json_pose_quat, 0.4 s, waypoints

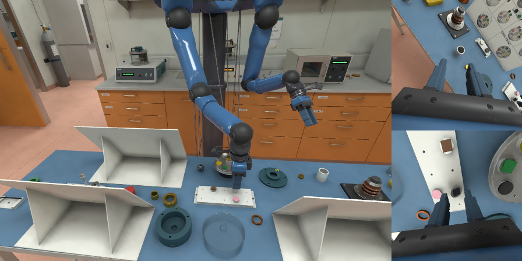R 603 -67 65, 0 0 -100, -97 26 0, 31. L 448 314 204, 68 19 -70, 48 -84 24, 40. Base. Camera 1147 -290 647, -85 11 -51, 15 99 -3
{"right": {"position": [0.603, -0.067, 0.065], "rotation": [0.002, 0.608, -0.794, 0.000], "gripper": 0.031}, "left": {"position": [0.448, 0.314, 0.204], "rotation": [0.015, 0.880, 0.278, 0.384], "gripper": 0.040}, "base": [0.000, 0.000, 0.000]}

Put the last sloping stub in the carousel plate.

{"right": {"position": [0.604, -0.068, 0.028], "rotation": [0.001, 0.610, -0.793, 0.000]}}
